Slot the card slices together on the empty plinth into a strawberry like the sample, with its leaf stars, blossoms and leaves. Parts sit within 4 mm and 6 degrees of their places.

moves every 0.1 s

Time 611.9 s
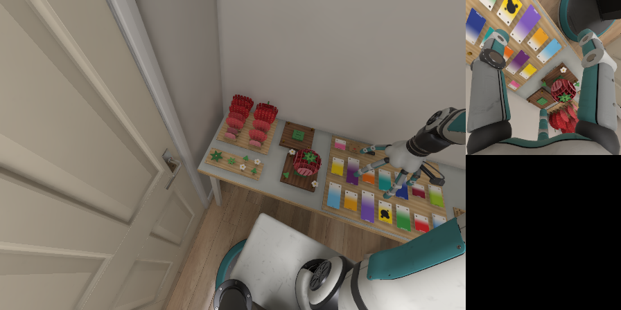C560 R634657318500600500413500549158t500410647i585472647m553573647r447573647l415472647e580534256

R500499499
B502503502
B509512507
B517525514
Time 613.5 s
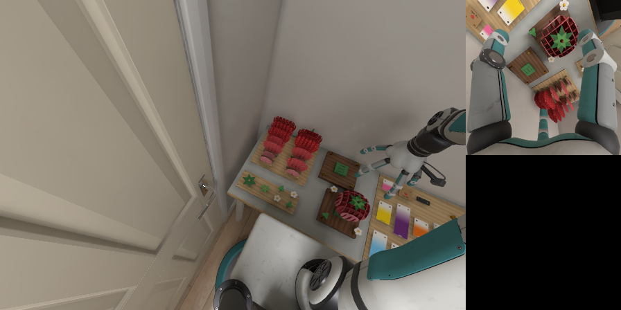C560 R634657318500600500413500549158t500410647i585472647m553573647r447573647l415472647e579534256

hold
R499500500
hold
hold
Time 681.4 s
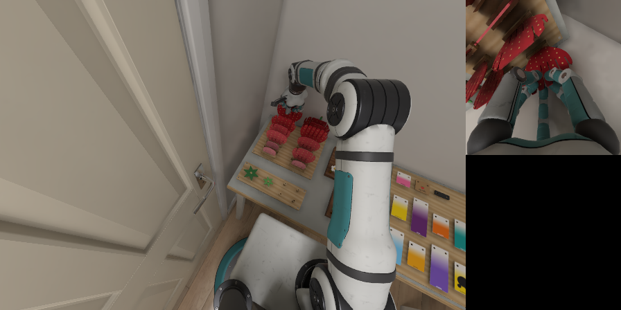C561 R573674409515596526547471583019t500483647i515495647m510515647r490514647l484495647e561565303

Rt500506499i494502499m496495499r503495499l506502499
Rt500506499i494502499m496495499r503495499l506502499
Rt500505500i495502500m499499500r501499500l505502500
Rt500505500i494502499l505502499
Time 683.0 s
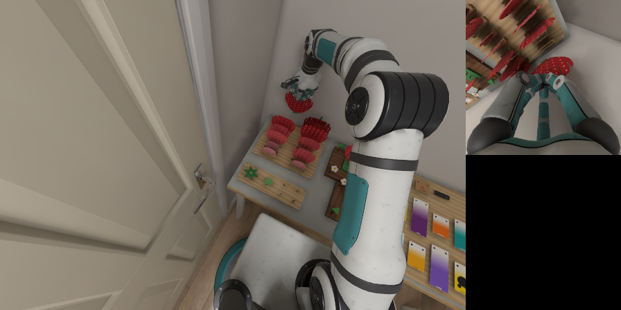C561 R576648401508599514549484586009t500490647i508498648m507512647r493512647l491497647e563557296

R526465470499500501500t500504498l505502497
R528471467498501501500
R530476466i494503496
R532480464498500500500
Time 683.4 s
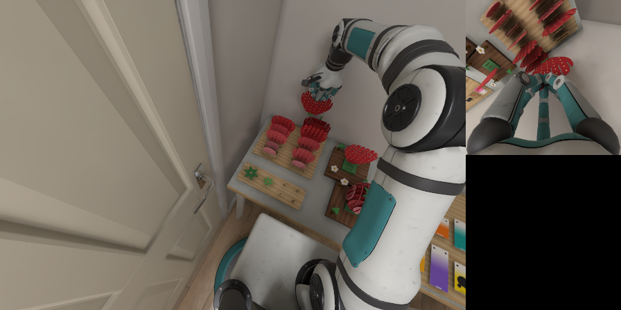C561 R589636387507599512549486586009t500489647i508498648m507512647r493512647l491497647e567546284

R532483462498500501500t500503498i494504496
R533486462498500501500l504503497
R534488462
R534490461498500500500
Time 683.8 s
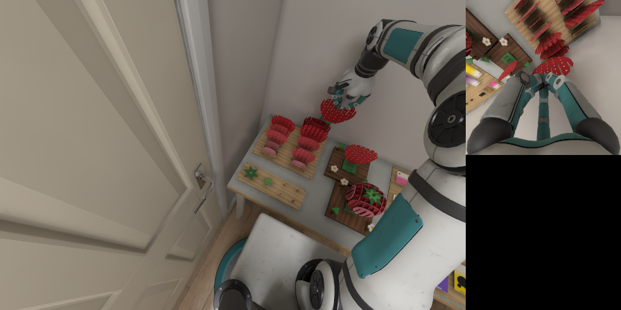C561 R601631372505599510549488586010t500489646i509498648m507512647r493512647l490497647e571539272

R533492461498500501500
R534495461498500501500t500503498i495504496
R534497461
R534500461498500500500
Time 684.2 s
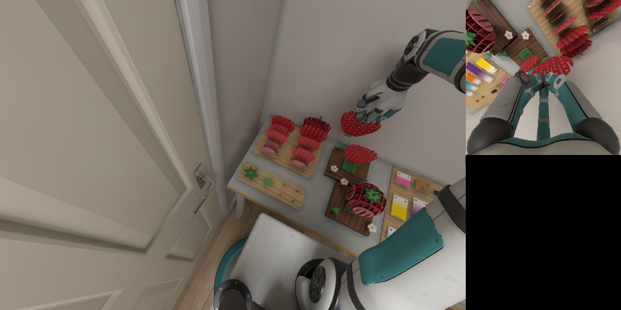C560 R618629353504600508549491587010t500489646i509498648m507512647r493512647l490497647e573534262

R534503461498501501500i495504497
R533509463
R530517465499500500500
R522529479i495505497
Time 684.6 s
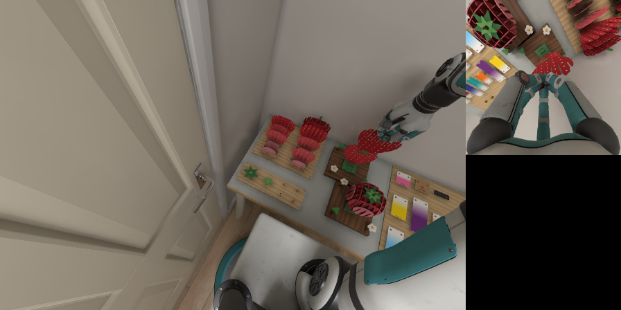C560 R632636338503600506550493586010t500489646i509498648m507512647r493512647l490497647e576533257

R512541496
R506547506
R504546508
R503538506t500502498l503503497
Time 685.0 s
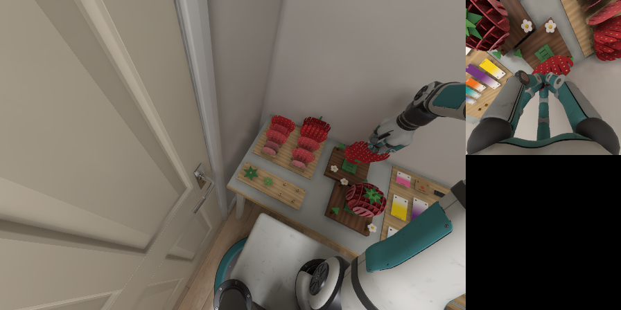C561 R634656340503600505550494587010t500489646i509498648m507512647r493512647l490497647e582538265

R503529504
R502520501
R500513499
R500506499
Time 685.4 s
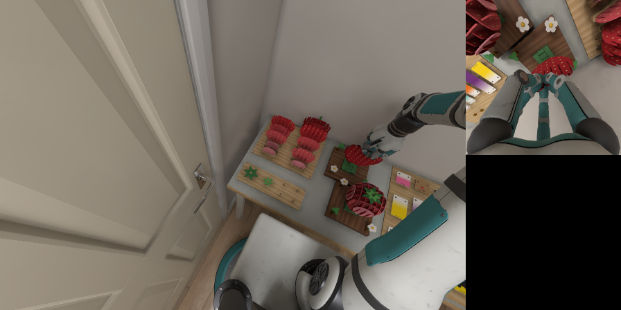C560 R635664341503600506550493587010t500489645i509498648m507512647r493512647l490497646e586541270

R500501499
hold
hold
hold
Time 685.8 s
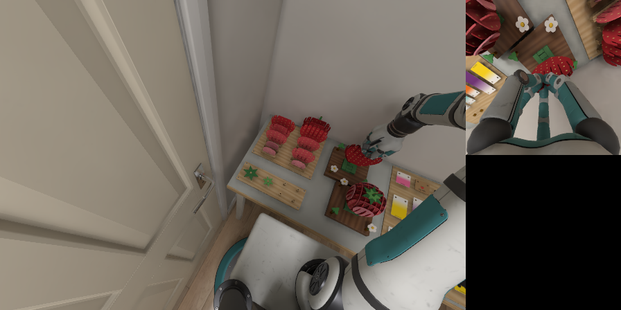C560 R635664341503600506550493587010t500489645i509498648m507512647r493512647l490497646e586542270

hold
Ri496505497
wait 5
R503503505497498503500
R506507510494497506500
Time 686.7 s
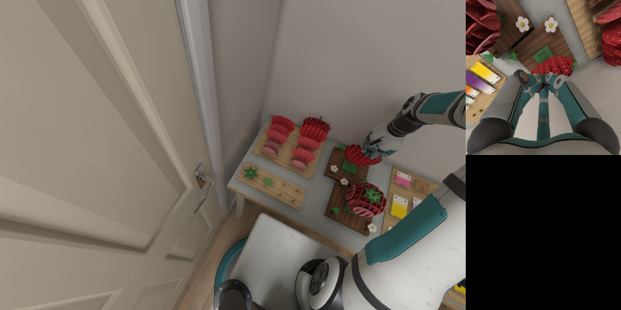C560 R636665343502600504549496587010t500489645i509498648m507512647r493512647l490497646e587543272

R505508508495498505500
R502505501
R500502498
R500502498
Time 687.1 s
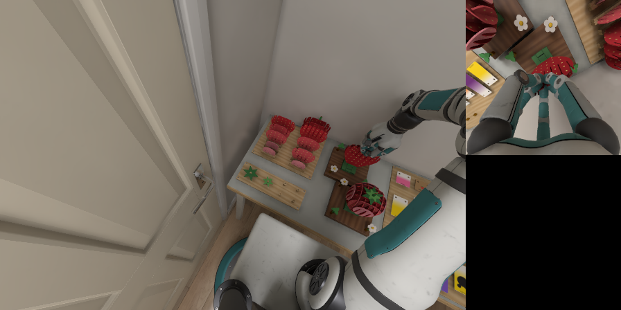C561 R636668344497600499547502588010t500489645i509498648m507512647r493512647l490497646e590547276

R500504498501500499500
R499503498
R499501498501500500500
hold
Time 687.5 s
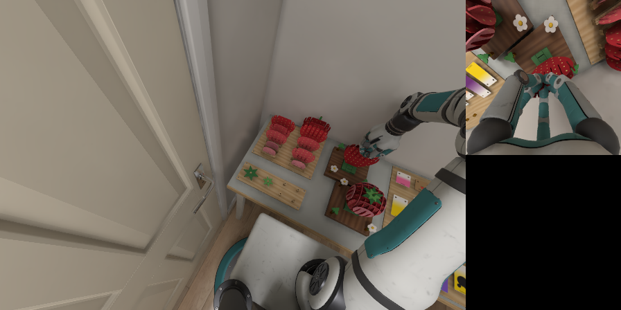C560 R636669344498600501547501588010t500489645i509498648m507512647r493512647l490497646e590547276

Rl503503498
hold
hold
hold
R500500499
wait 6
Rt500499499i501504498m499497498r501497498l500502499
R499500498t500493500i508501499m502501499r498501499l493500500
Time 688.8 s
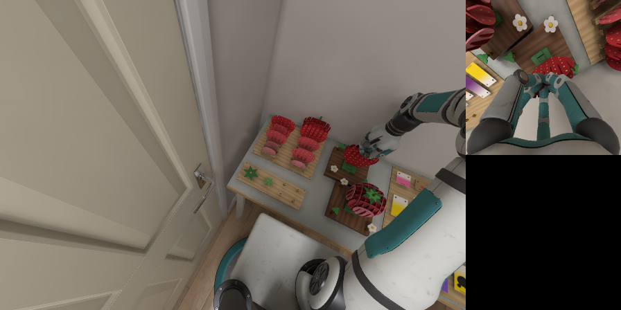C560 R636669344498600501547500588011t500488645i509498647m507512647r493512646l490497646e590547276

Rt500489501i513500500m504503500r496504500l489499501
Rt500490501i514499500m504504500r496504500l489499501
Ri511498500m504503500r496504500l491498501
R500498499t500499500i505497500m503502500r498502500l497498500
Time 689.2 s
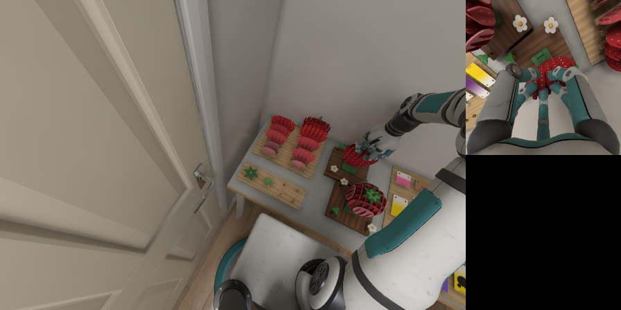C560 R636670344498600501547500588024t500478646i521497647m511516646r489515646l480496647e590547276

R500491499t500501500i500498500m501501500l500499500
R500485498500499500500i498499500
R500486497500494499500t500501500i497500500m499499500r500499500l502500500
R500491495500489499500t500501500i498500500
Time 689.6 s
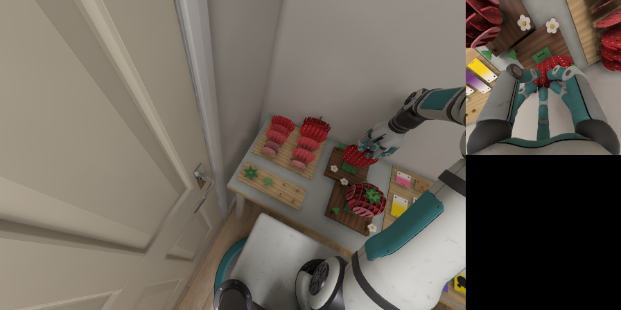C560 R636665343499600501542500591025t500479646i521495647m512516646r488516646l480495647e589545274

R500495495500487499500
R500498495500486499500i499499500l501499500
R500500496500486499500i499499500
R500502496500487499500t500501501i498499500
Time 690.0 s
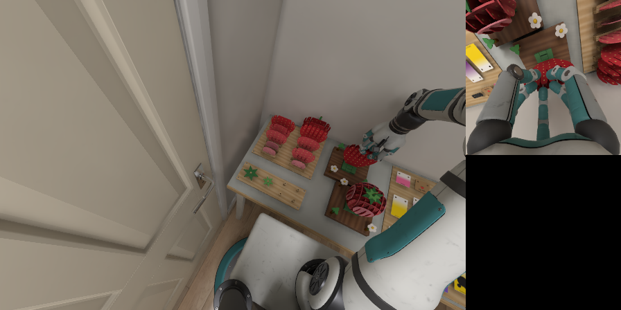C560 R636664342500600500522500598023t500479646i520494647m511515646r488515646l481494647e588544273

R500505497500492500500
R501507499
R501507500
R500506499m501501501
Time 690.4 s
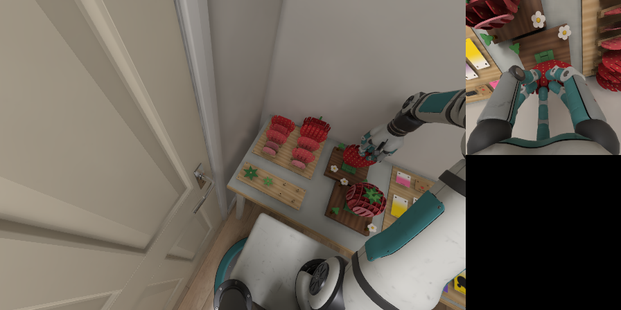C560 R636667342500600500517500599022t500480647i518494647m511514646r488515646l481494647e589545274

hold
R500501498m502503502
hold
Rm503504503
Rt500499500i501499500m504505503r500501501l499500500
R500500499m504506504
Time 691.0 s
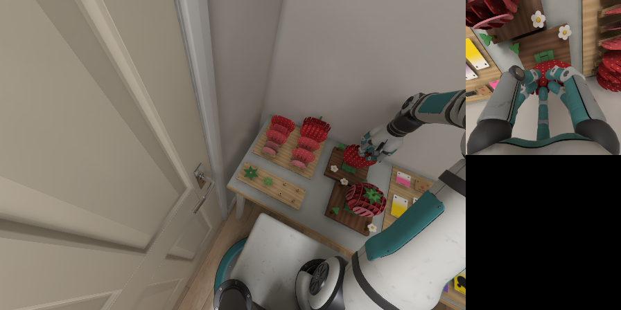C560 R636667342500600501517499599021t500480647i518494647m510514645r488516646l481494647e589545274

R499497499m505506504
R497489501499501500500i501500500m505506503
R493481504499503500500
R484476512500505500500m500499499
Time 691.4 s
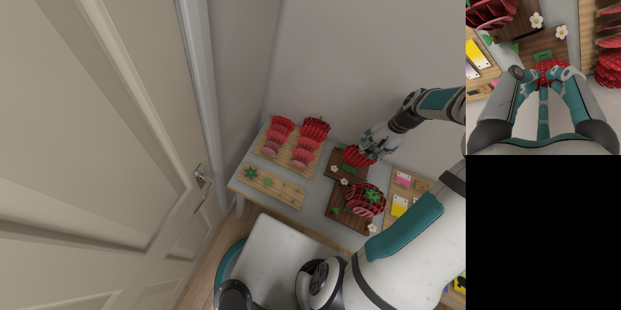C561 R635663343500600500519501598027t500479647i519494647m514520649r488517647l480494647e587544273

R474477521500507500500m498497499
R468481527500508500500m498497499
R465486529500509500500m498498499
R464490530500509500500
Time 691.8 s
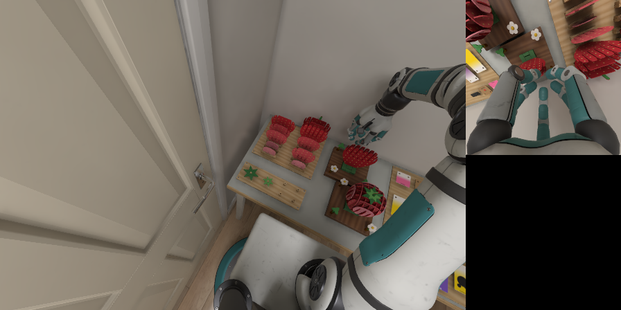C560 R624656353500600500529500596025t500479647i520494647m513517648r488516647l480494647e581543275

R463493530500508500500
R463496530501508500500
R464500530501508500500
R466505528501508501500
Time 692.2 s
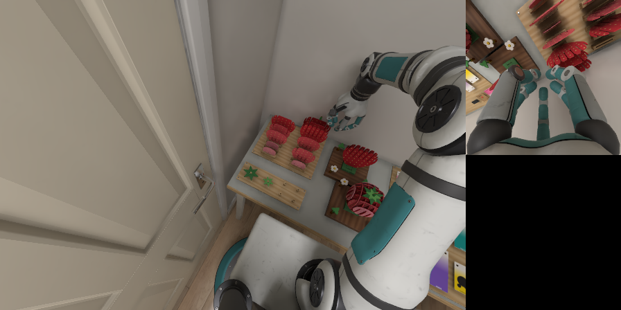C561 R607653367501600500541500591025t500479647i520494647m512517647r488517647l480494647e576546282

R470510524501507501500
R479515516500505500500
R489518508
R496515503
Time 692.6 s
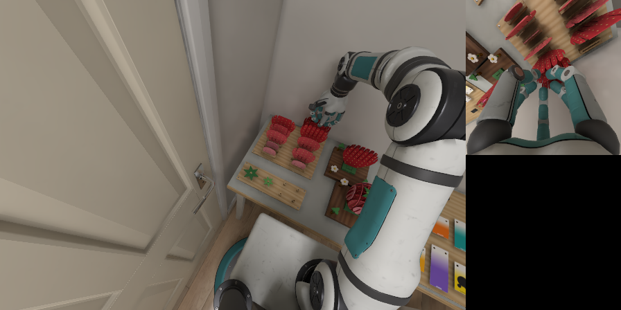C561 R595660376501600499550501587025t500479647i520494647m512517647r488517647l480494647e573551289

R500510500
R500504498
hold
hold
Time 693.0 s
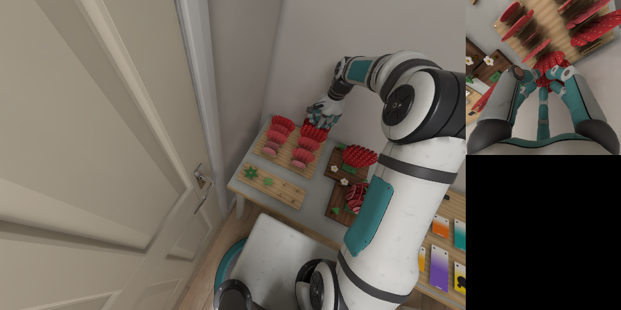C561 R595663377500600499549500587025t500479647i520494647m512517647r488517647l480494647e573552290

hold
hold
hold
R501499499
hold
R501499498
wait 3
R501507499
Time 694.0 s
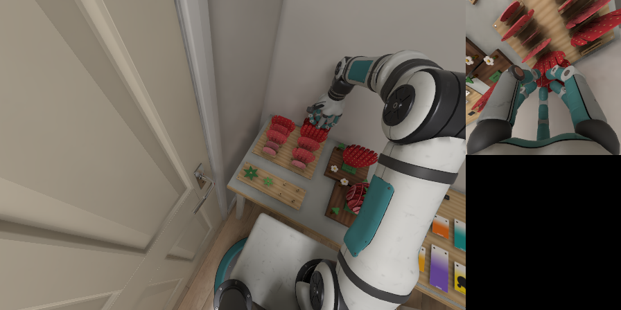C561 R595663377500600499549500587025t500479647i520494647m512517647r488517647l480494647e573552290

R501515498501500501500
R501518498
R501515498
R501512498
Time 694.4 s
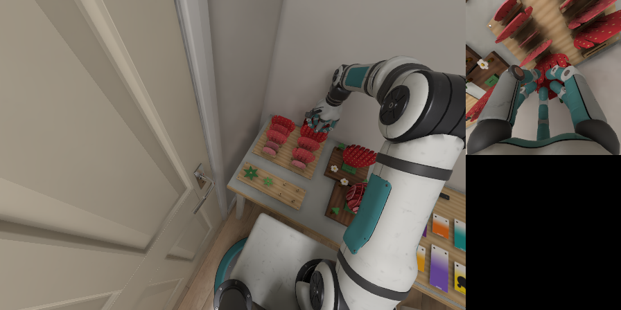C561 R595670376499600500550500587025t500479647i520494647m512517647r488517647l480494647e574554292

R500508499
R499504498
R499501496
hold
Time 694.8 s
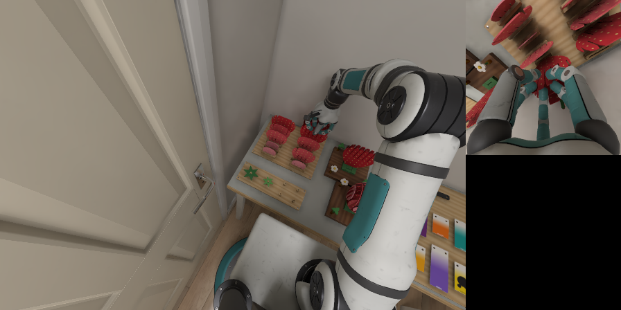C561 R595673376500600500549500587025t500479647i520494647m512517647r488517647l480494647e574555293

R500499498
hold
hold
hold
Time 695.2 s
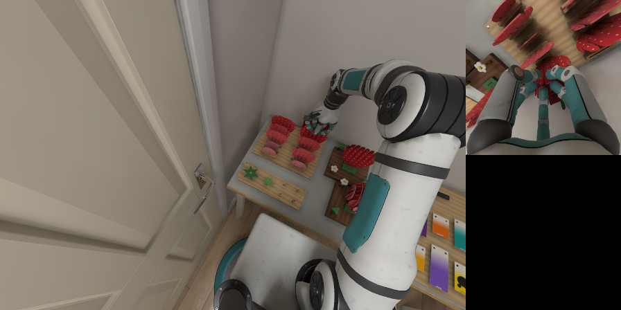C561 R595673376500600500549500587025t500479647i520494647m512517647r488517647l480494647e574555293

Rt500503500i498501500m498498500r501498500l502500500
Rt500506500i495502500m497495500r503495500l505501500
Rm497495500
Rt500506500i494502500m496495500r504495500l505502500
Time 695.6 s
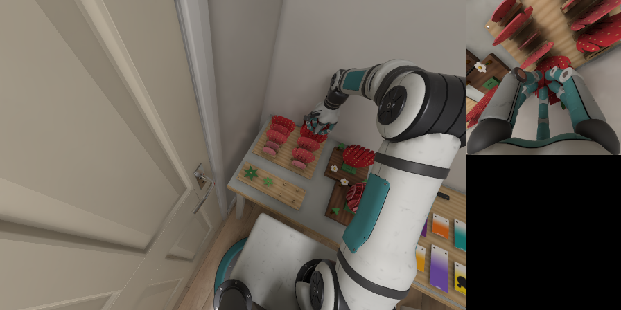C561 R595673376500600500549500587019t500483647i517495647m510514647r490514647l483494647e574555293

Rt500506499i494502499m496495499r504495499l505502499
Rt500506499i494502499m496495499r504495499l505502499
Rt500506499i494502499m499498499r501499499l505502499
Rt500505500i494502499m500499499r500499499l505502500
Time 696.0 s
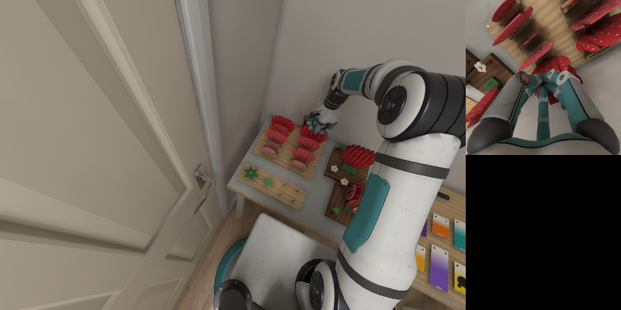C561 R595673376500600500549500587008t500490647i512496648m508511648r493511648l487495647e574555293

Rt500505500i493502499l506502500
Rt500506499i492503501l506502499
R501497499i491503501l509503501
R501487499t500505497i492502496m497495497r503495497l508503497
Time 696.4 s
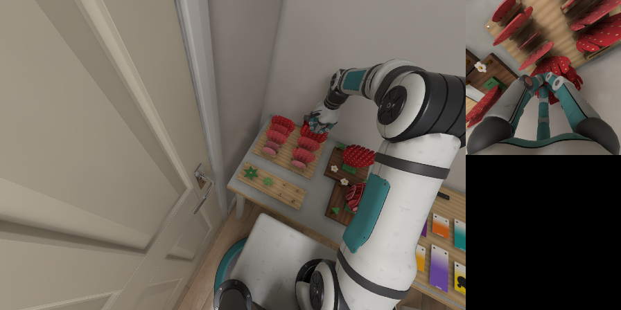C561 R595673376500600500549500587009t500491648i511497651m508512648r492512648l489497649e574555293

R501475498t500506496i492502492m496493496r504494496l508502494
R503463495i492502492
R507457491
R513456484t500504497i493502495l507502495
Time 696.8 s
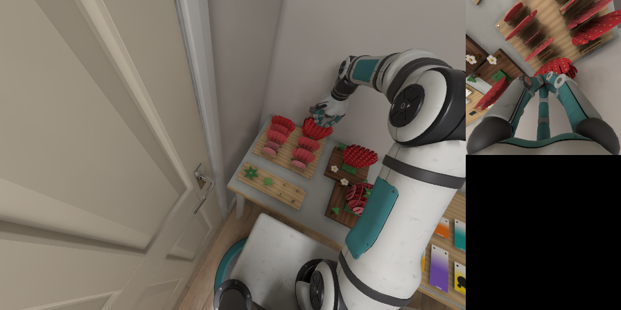C561 R596661375500600500549500587007t500493647i510498649m507511647r493511646l489497648e573549286

R519459477
R525463472l506502496
R528468469
R530474466i493503496
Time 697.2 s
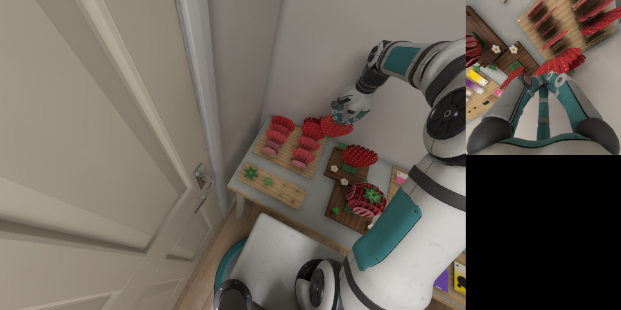C561 R607642363499600501549500587007t500492647i511497648m507511647r493511646l489497648e574540274

R531479464i494503496
R533483463
R534487462t500504498l506503497
R534494461499500499500
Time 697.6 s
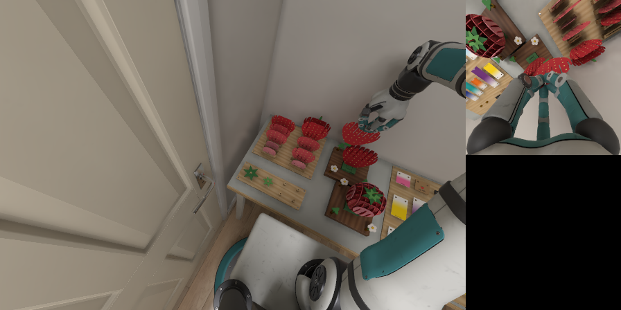C560 R619635349499600501549500587007t500492647i511497648m507511647r493511646l489497648e576535263

R532504463i494503496l505503496
R524521475l505503496
R515537489
R509545499t500503498i495503497l505503497
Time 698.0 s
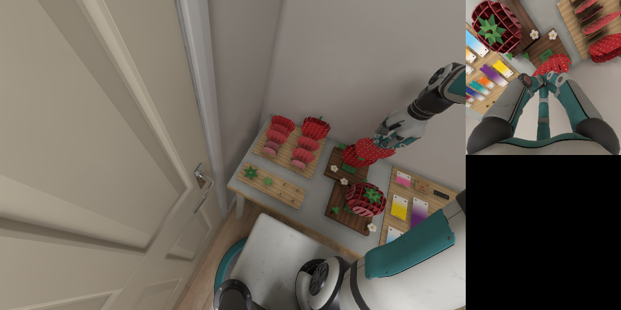C560 R631641337500600500549500587007t500492647i511497648m507511647r493511646l489497647e580536262

R505544504
R503537505
R501529503t500503498i495504497
R500519500l504503497
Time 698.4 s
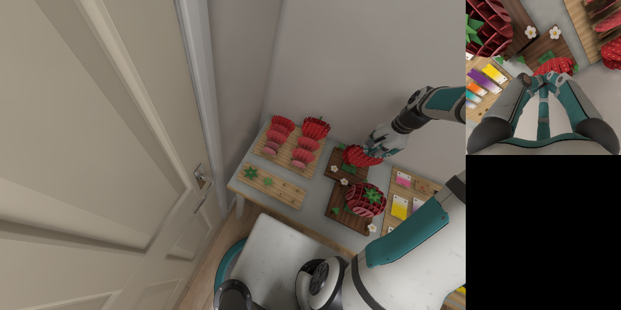C561 R633661338500600499549501587007t500492646i511497648m507511647r493511646l489497647e585541269

R500511499
hold
R500501499t500503498
R500499499i496504496l504504497
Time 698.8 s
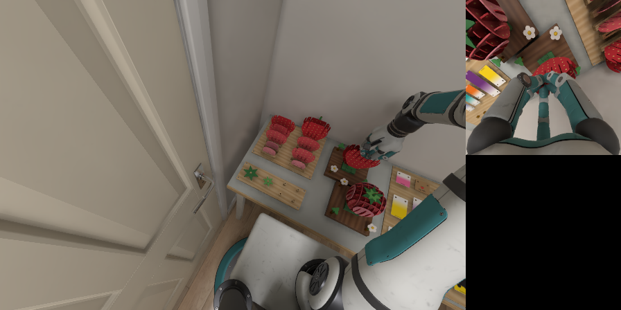C560 R633664338500600500549500587007t500492646i511497648m507511647r493511646l489497647e586542271

hold
hold
Ri496504497
hold
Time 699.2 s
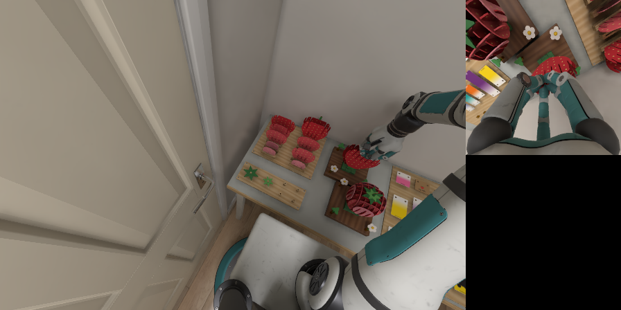C560 R633664338500600500549500587007t500492646i511497647m507511647r493511646l489497647e586542271

R502501502499499501500
R504504506496499502500
R505506506496499502500
R503505503
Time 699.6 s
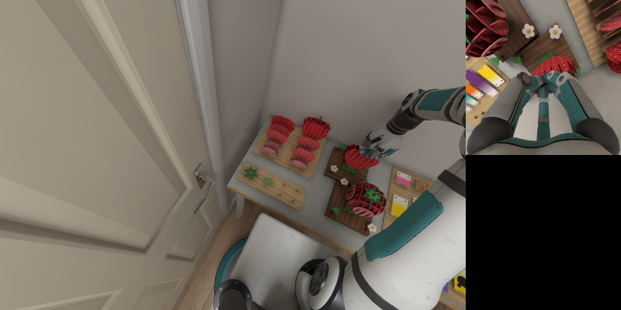C561 R635666340498600495548505587007t500492646i511497647m507511647r493511646l489497647e588545274

R500503499
R499503498500500500500t500502498l503504497
R500504498
R500506498501500500500i497504498l503504498
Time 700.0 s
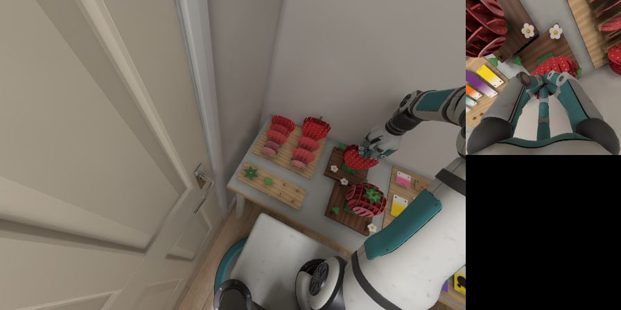C560 R635667341498600495548505588007t500492645i511497647m507511647r493511646l489497646e589546275

R499506497
hold
R500500499
hold
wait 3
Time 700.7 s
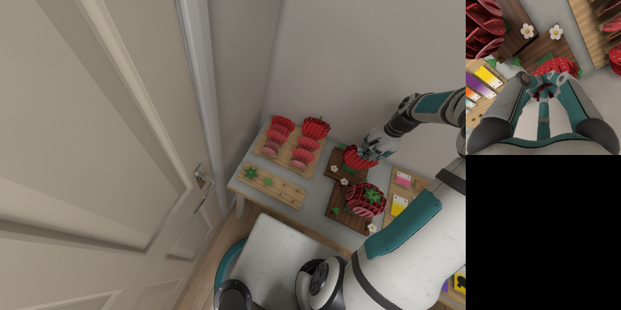C560 R634669340498600496548505588007t500492645i511497647m507511647r493511646l488497647e589546275

R500496499
R500492499
R500489499i497505498
R500489499
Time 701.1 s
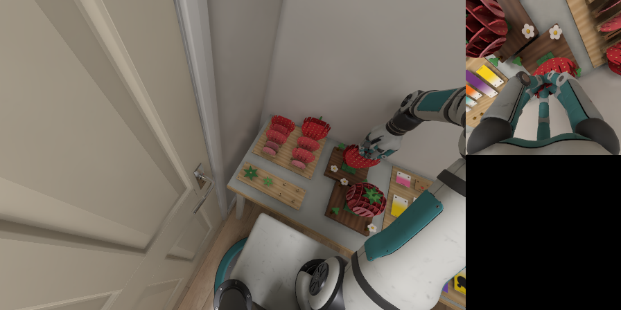C560 R634666340498600496548505588007t500492645i511498647m507511647r494511646l488497647e588545274

R500492499
R500495499
R501497499
Rl503504498
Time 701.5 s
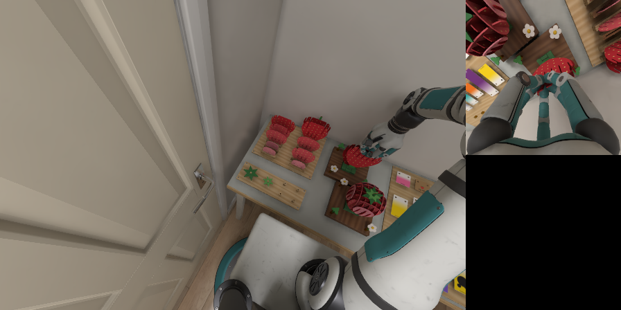C560 R634664340498600496548505588007t500492645i511498647m507511647r494511646l488497647e588544273

hold
hold
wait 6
R499505499500501500500
R499511499501502499500
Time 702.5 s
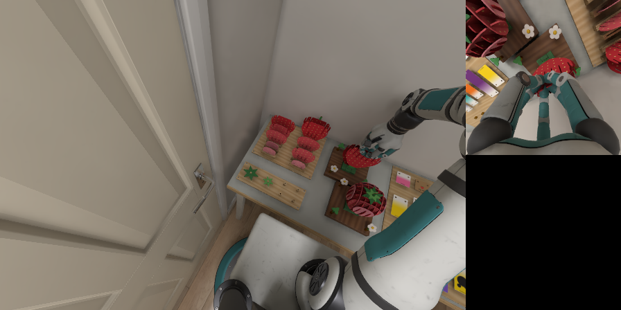C560 R634665340498600496549505587007t500492645i511498647m507511647r494511646l488497647e588545274

R500510499
R500505499500500500500
R500504498
R500504498
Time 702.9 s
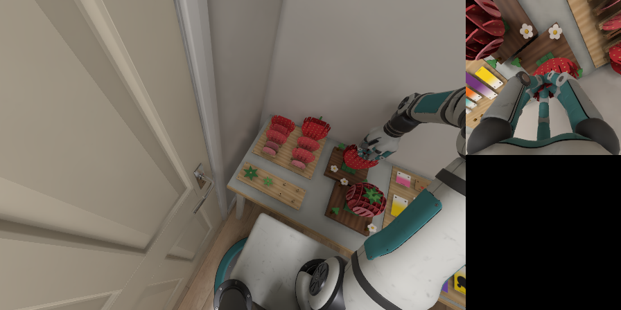C561 R634669340498600496549504587007t500492645i511498647m507511647r494511646l488497647e589546275

R499503497501500500500
R499502497
R499501498501500499500
hold
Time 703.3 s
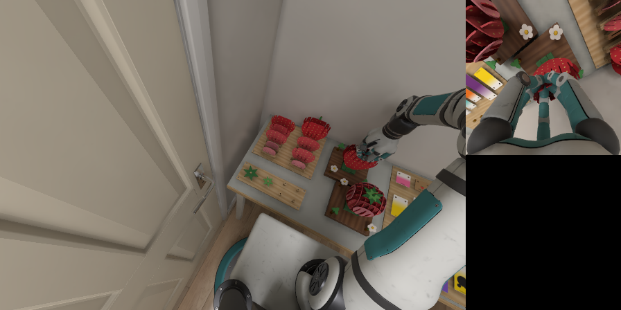C560 R634670340499600498549503587007t500492645i511498647m507511647r494511646l488497647e589545275

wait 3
Ri498505498
Rt500502499l502504498
Rt500498500i502503499m499497498r501497499l499503499
R500500498t500491500i508501500m502501499r497501499l492501500
Rt500486501i513500501m504504500r495504500l488499501
Rt500488501i512500501m505504500r495504500
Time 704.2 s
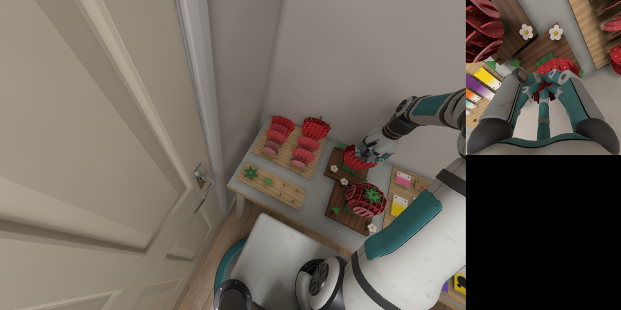C560 R634670340499600498549502587015t500485645i516497647m508513646r492513646l484497647e588545275

Ri509498500m505504500r495504500l492498500
R500497499t500498500i503498499r496503501l498498500
R500489499t500501500i499498499l501499499
R500482498500499500500i497499500r498502501l502499500
